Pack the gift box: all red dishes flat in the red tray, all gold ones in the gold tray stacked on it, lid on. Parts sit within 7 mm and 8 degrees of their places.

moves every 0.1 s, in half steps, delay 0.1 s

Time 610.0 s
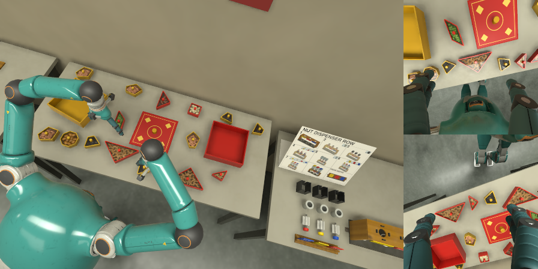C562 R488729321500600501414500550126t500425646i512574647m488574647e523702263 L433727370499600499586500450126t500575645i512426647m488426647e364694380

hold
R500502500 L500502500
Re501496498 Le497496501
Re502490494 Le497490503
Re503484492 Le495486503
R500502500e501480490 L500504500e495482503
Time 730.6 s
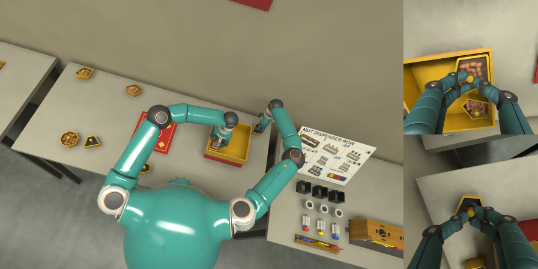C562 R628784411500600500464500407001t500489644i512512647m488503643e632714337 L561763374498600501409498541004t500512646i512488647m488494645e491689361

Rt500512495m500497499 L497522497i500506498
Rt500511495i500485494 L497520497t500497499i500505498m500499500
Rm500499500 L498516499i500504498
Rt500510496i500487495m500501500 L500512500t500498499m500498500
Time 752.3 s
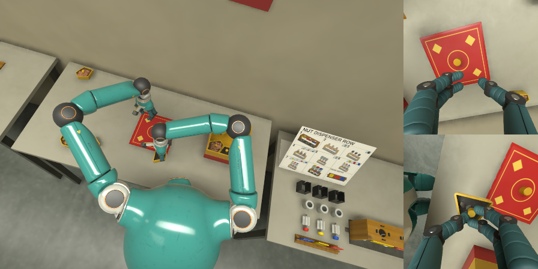C562 R494759353500600500482500598000t500490644i512513647m488501643e566679352 L469758403500600500413500549026t500522646i512479646m488479647e413686354

R578478538499502497500t500506498i500487495
R578490538499502497500t500507497
R578498538i500486495m500499500e570502492
R578500538500502500500e569504489
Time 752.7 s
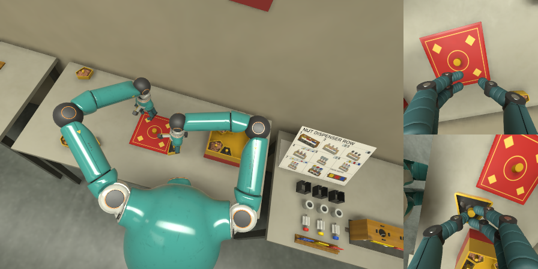C562 R513753363500600500483500599001t500489645i512512647m488503644e587679351 L469758403500600500413500549026t500522646i512479646m488479647e413686354

R576500538500504500500e566506486
R578502538t500506498i500489495e563510487
R578498538t500505498m500501500e561508482
R578500538500502500500i500490496m500502501
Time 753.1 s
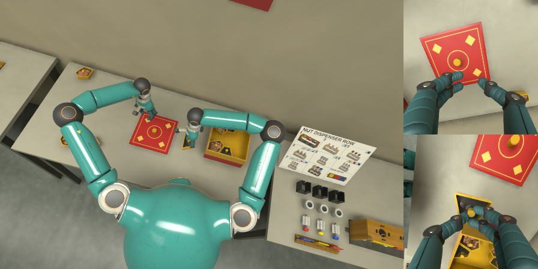C562 R529753371500600500485500599001t500489645i512512647m488502644e601681348 L469758403500600500413500549026t500522646i512479646m488479647e414686355

R578498538t500505498
R578500538501502498500
R578502538501502498500
R574500537t500504498
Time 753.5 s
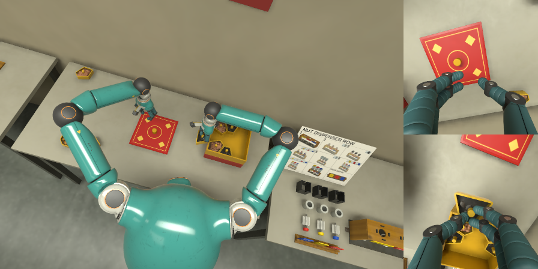C562 R544753378500600500486500599002t500489645i512512647m488503644e610683344 L469758403500600500413500549026t500522646i512479646m488479647e413686354

R569500533500502500500e534504480
R561500531
R549498525t500506498i500489495
R534500518501502498500m500499500
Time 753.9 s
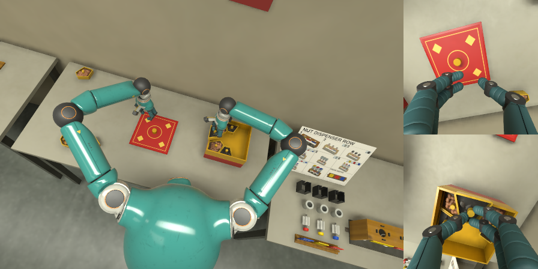C562 R559753385500600500487500599002t500488645i512512647m488503644e618685340 L469758403500600500413500549026t500522646i512479646m488479647e413686354

R518502510t500507498
R509504505
hold
Rt500505498i500490496m500501500
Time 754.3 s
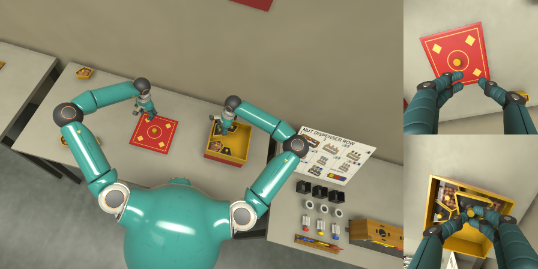C562 R565754388500600500488500599002t500488645i512512647m488503644e620686339 L469758403500600500413500549026t500522646i512479646m488479647e414686354

R500500500t500504498i500491496m500502500
Ri500492497
Rt500504499
Rt500506498i500490496
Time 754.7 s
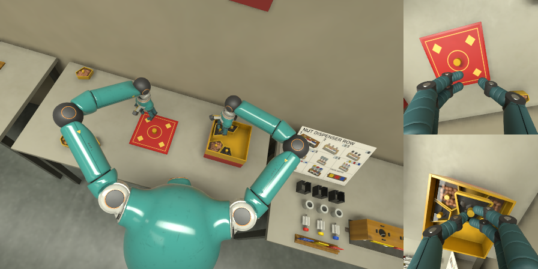C562 R565754388501600500488500599003t500488645i512512647m488504644e620686339 L469758403500600500413500549026t500522646i512479646m488479647e414686354

Rt500507497i500489495m500498499
hold
R500500500499500502500i500489496m500499500
R499502497501504504500
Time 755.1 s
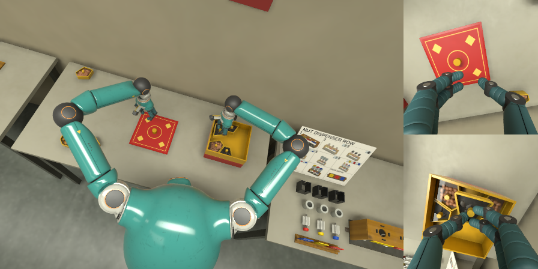C562 R565754388500600500488500599002t500488645i512512647m488503644e620686339 L469758403500600500413500549026t500522646i512479646m488479647e414686354

R499506497501506504500
R499514497501504504500
R498522499
R496524501
